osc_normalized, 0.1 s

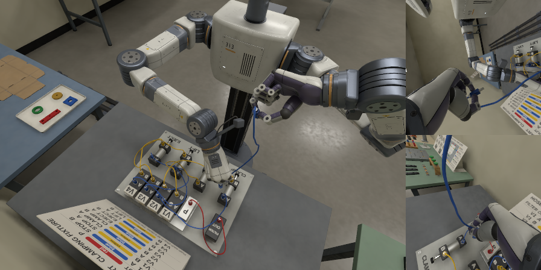R 512 164 234, -21 27 -94, 79 62 0, 0, tips 10 43 124, 17 49 125, 6 45 63, -10 43 56, -22 42 51. L 489 165 547, 63 -53 -57, 64 77 0, 3, tips 19 -33 107, 18 -56 109, 7 -45 62, -10 -43 56, -22 -42 51. Base. Camera 814 210 897, -51 -26 -82, -50 87 3

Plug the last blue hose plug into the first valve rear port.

[0.000, 0.000, 0.000, 0.000, 0.000, 0.000, 1.00, -0.007, -0.117, 0.025, -0.017, 0.128, 0.031, 0.000, -0.003, 0.024, 0.000, -0.003, 0.013, 0.003, -0.006, 0.013, 0.000, 0.000, 0.000, 0.000, 0.000, 0.000, 1.00, 0.000, 0.000, 0.000, 0.000, 0.000, 0.000, 0.000, 0.000, 0.000, 0.000, 0.000, 0.000, 0.000, 0.000, 0.000, 0.000, 0.000, 0.000]
